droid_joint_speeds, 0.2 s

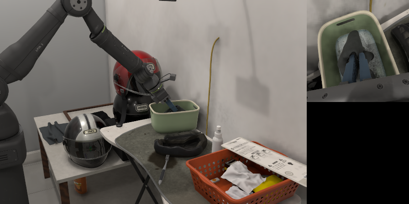R joints -2 54 79 -49 15 -117, 744 -12 98, 60 -17 -79, -27 -96 0, 9. Camera 72 -1142 603, 42 84 -34, 89 -45 -1

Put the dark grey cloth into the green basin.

[0.00, 0.02, -0.01, -0.03, -0.01, 0.03, 0.95]
